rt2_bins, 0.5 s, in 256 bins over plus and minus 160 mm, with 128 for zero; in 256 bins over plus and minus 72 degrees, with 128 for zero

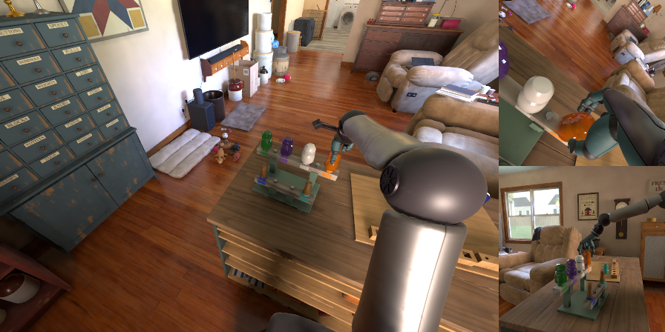R 697 124 226, -4 -3 -100, 100 0 -4, 49, tips 15 15 124, 23 79 125, 6 79 125, -9 39 64, -21 38 58. Base. Camera 18 188 736, 66 30 -69, 41 -91 0

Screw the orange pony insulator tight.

0 129 128 129 131 129 222 140 128 129 128 128 124 128 128 124 128 127 128 130 128 129 129 128 128 128
